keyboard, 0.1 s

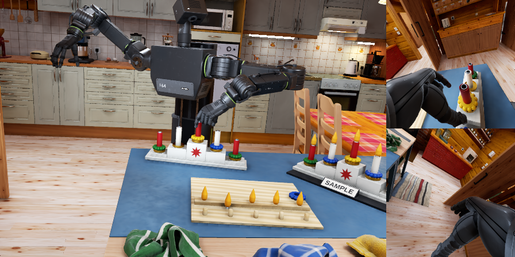R -481 144 1354, 0 100 0, -42 0 -91, 81, tips 13 -10 103, 18 89 104, 3 90 105, -11 90 102, -24 88 86. L 66 320 1234, -20 91 36, 88 0 47, 42, tips 13 -2 105, 12 -75 106, 5 -37 55, -8 -35 49, -18 -34 44. Base. Camera 480, 2 26 96, 100 -7 0

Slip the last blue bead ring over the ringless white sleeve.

L> d18 f1 s15 q4 middle 0 1 2 little 0 -1 2
